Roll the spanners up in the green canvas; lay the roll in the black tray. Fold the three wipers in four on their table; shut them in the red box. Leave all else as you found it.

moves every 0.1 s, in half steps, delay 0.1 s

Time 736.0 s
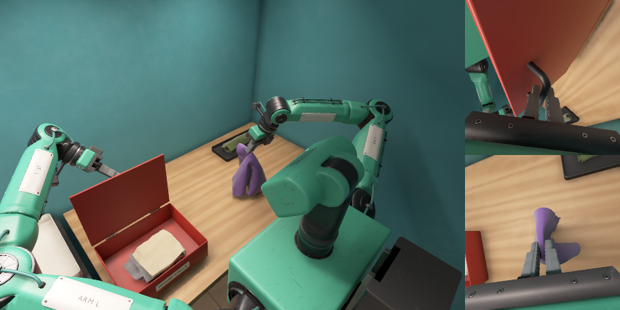C537 R526656463463591516572517567010e637616468 L425642405575566504445559559010e407619313

hold
hold
hold
hold
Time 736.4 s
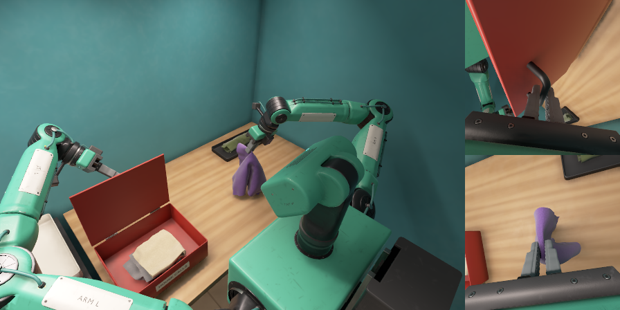C537 R526656463463591516572517567010e637616468 L425642406575566504445559559010e407619313

hold
hold
hold
hold
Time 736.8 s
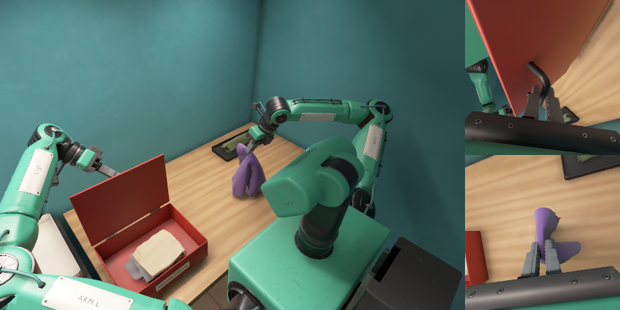C537 R526656463463591516572517567010e637616468 L425642406575566504445559559010e407619313

hold
hold
R502492496 L502492496
R500486496 L504492493
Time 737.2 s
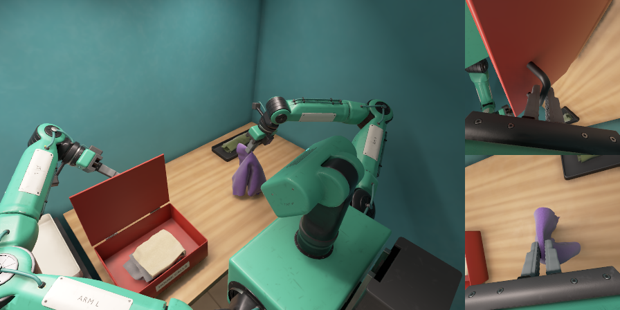C537 R526656463463591516572517567010e637615468 L425642405575566504445559559010e407619313

R498480495502500501500 L507490490
R498474495 L512490486
R497470496501500503500 L515488483
R497470496 L520490478
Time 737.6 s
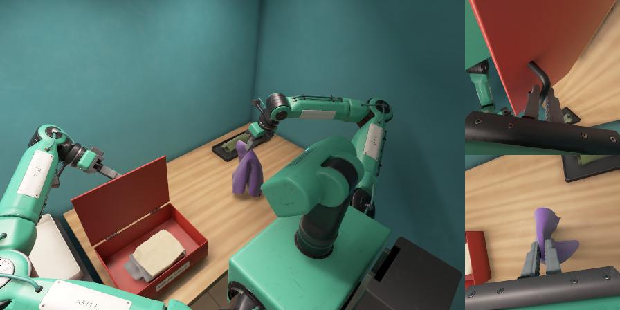C537 R525651463462591517572517567010e637614467 L427642403575566504445559559010e406619310

R498472495502500501500 L521490475
R496472494502500501500 L525492472502498501500
R495472496 L528492471
R497472496 L529494468501500503500
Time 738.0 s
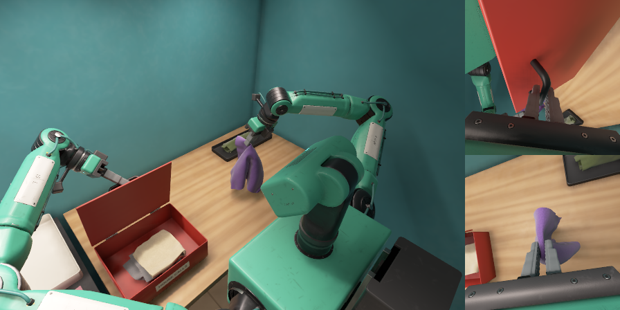C537 R524645462462591518572517568010e635611467 L432642398575566505444558559010e405620303

R498472495502500501500 L533498465501500503500e500498464
R498472495 L534502463503498504500e500498460
R498474495501500503500 L535504461503498504500e500502460
R500478496 L535506461503500504500e501506462
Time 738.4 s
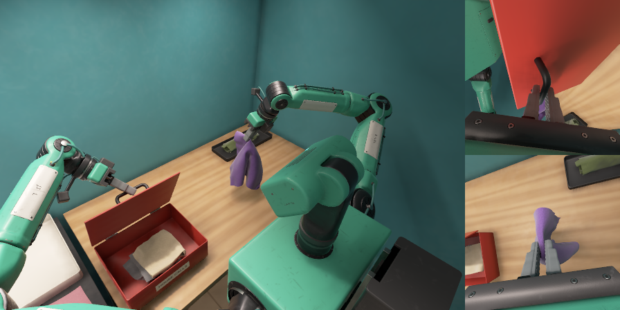C537 R523640462461590518572517568010e634609467 L439643390573568507443555561010e405620294

R499482497 L536512462503500504500e502508461
R499486497502500501500 L537516460505500504500e501510456
L537520460506500505500e502510459
L535524461505500507500e502512459
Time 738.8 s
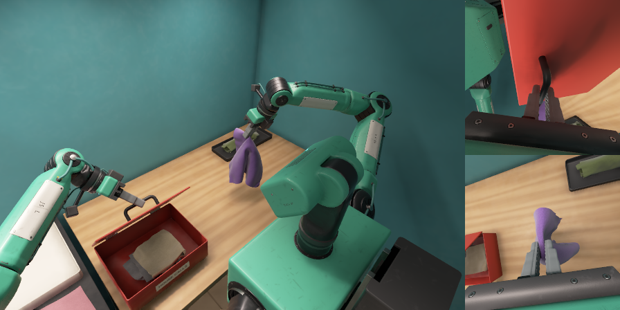C537 R522637462460590519571517568010e633608467 L447648382570571509441551563010e405622284

L534528463507500508500e503514462
L533530465509500509500e504516460
L532534467509500509500e505516462
L531536468511500510500e506516461
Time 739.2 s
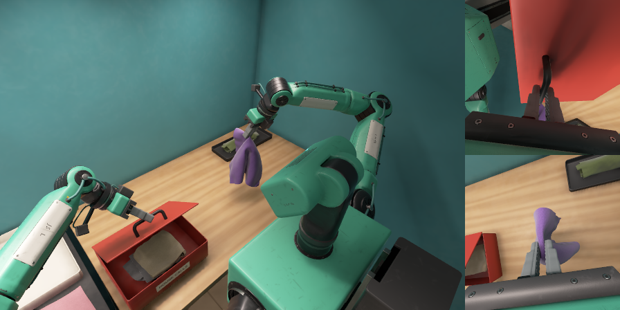C537 R522637462460590519571517568010e633608467 L453655376565575515437542566010e406625275

L528538471513502511500e506518465
L525540472513502511500e507518463
L521540475512502512500
L520540478514502513500
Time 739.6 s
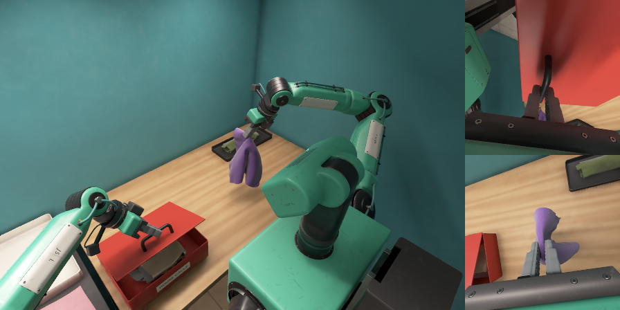C537 R522637462460590519571517568010e633608467 L458664371558578523434529569010e408629266

L515540483514502513500
L512540484512502512500
L511538487512502512500
L508534488512500512500
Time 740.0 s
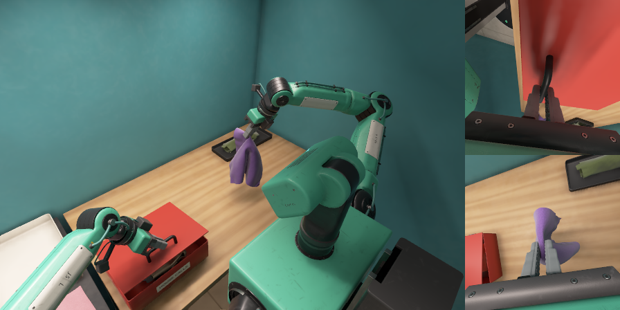C537 R522637462460590519571517568010e633608467 L461673368550581531432515572010e410632260

L506532492510500512500
L504528493509500509500
L503522495507502508500
L502518496505502507500
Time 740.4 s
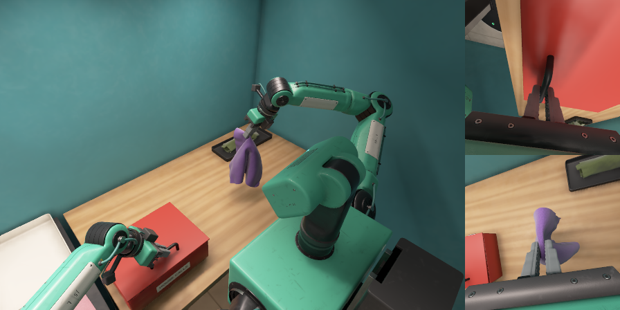C537 R522637462460590519571517568010e633608467 L462679367544582537431504572010e411635257

L500512496505500504500
L500512496
L500512496499502502500
hold
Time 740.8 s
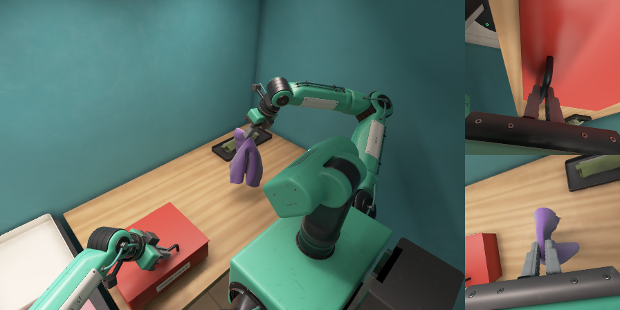C537 R522637462460590519571517568010e633608467 L462680367542581540431500572010e412636255

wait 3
R499496497
hold
hold
R499498497
hold
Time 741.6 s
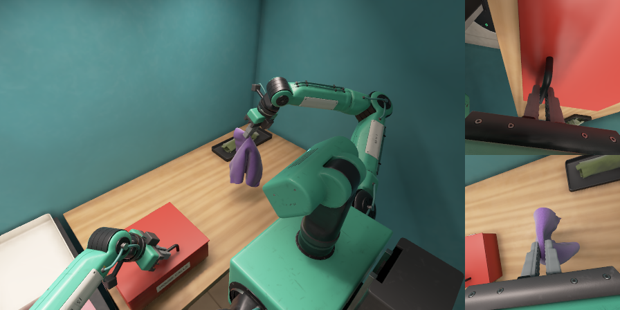C537 R522637462460590519571517568010e633607467 L462680367542581540431500572010e412636255

hold
R499498493 L501514498497500501510
R496498485498500499500
R494500475e487482496
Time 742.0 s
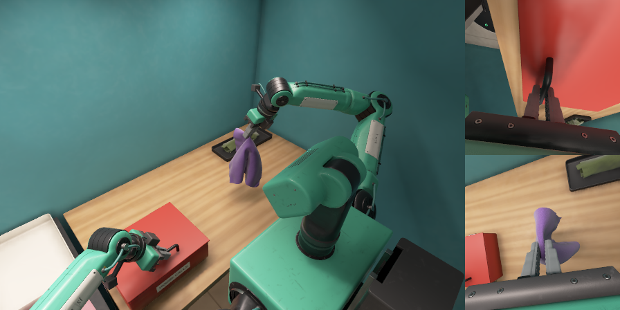C537 R522637461460590519571517568010e633607467 L462681366542582540431501572019e412636255

R494502468 L503502499499500502510
R493500461500500500500 L504498497501500503500
R489502454498500499500 L502496496
R486504446 L496492494
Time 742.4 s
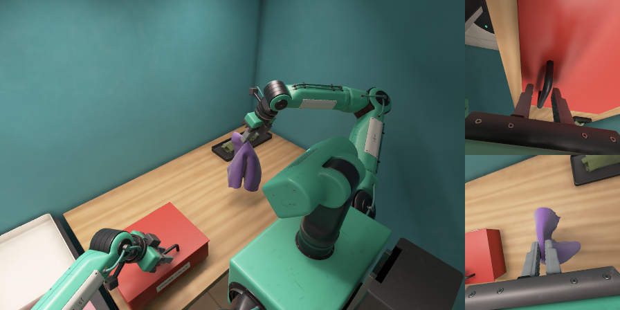C537 R519638453461590518572517567010e629603466 L462682366541582540431500572030e411636255

R484506437498498499500 L490486488500500500503
R483506425e460460491 L486478484
R482508418498500499500 L485472481
R482510422 L486468482
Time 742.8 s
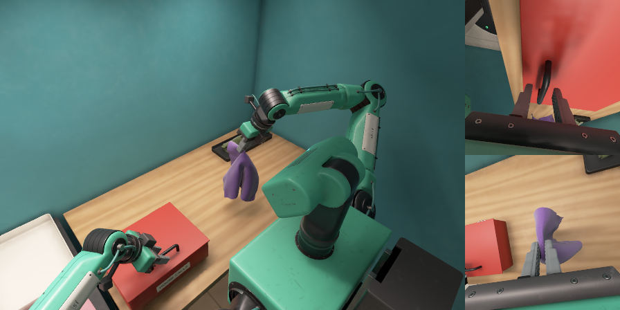C537 R516639440462591517572517568010e623597466 L459678364541582540431500572033e413636253

R485512435498500499500 L489466486499502502500
R488514452 L495466493500510509500
R493516465 L500466500501520516503e492474521
R494518472 L505464504499524520500
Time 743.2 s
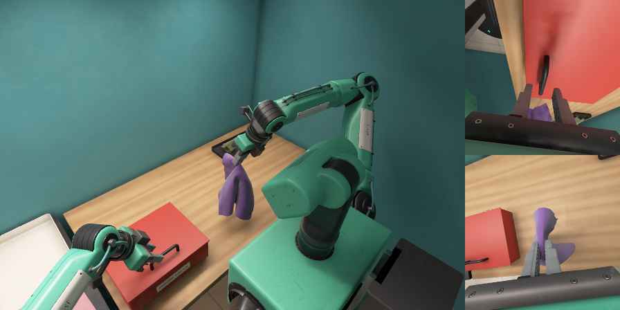C537 R512643426463591517572517567010e612589464 L457671362539584537437495577036e414634251

R495516478 L506466505498524521500
R497516483 L505472507498524521500
R499516488 L505476507498524521500
R501516498e494500499 L508482511500526518500
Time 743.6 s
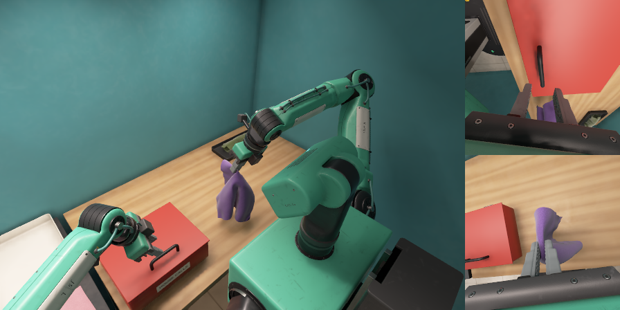C537 R511647423463591517572517567010e608588464 L457664363531590530453487587036e411628259

R501514507 L512488512503526517500
R503510517 L514490516503526517500
R502510523 L516492517503526517500
R500512531 L519494520502526514500
